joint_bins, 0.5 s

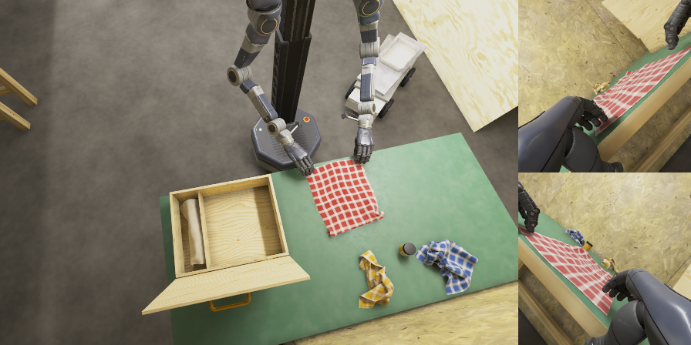R joints 82 20 -109 76 -10 3 29, 539 -119 857, 55 22 -81, 74 31 59, 73, tips 15 3 125, 21 91 126, 4 90 125, -12 91 121, -28 93 108. L joints 82 22 -107 73 -17 7 38, 541 142 843, 55 -22 -81, -75 30 -59, 64, tips 15 -7 124, 21 -87 125, 4 -87 125, -13 -87 122, -26 -86 110. Torso joints 697. Base. Camera 1000 -457 2060, -38 9 -92, 24 97 0

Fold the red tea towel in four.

130 124 129 119 127 138 126 194 128 128 128 128 127 128 128 128 128 128 128 128 128 128 128 133 127 124 128 128 129 127 188 128 130 128 128 126 128 128 126 128 128 126 128 127 126 127 128 128 128 128
